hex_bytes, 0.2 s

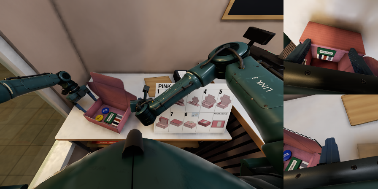R -10 419 351, -12 57 81, 99 1 14, 0. L -336 491 368, 40 90 -17, 36 1 93, 87. Base. Head -4 47. Camera 576, 0 73 68, 100 0 0

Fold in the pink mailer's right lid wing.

7FB7EF81E8137EF7EFFF084880D8807FC7EF808341800800800800800
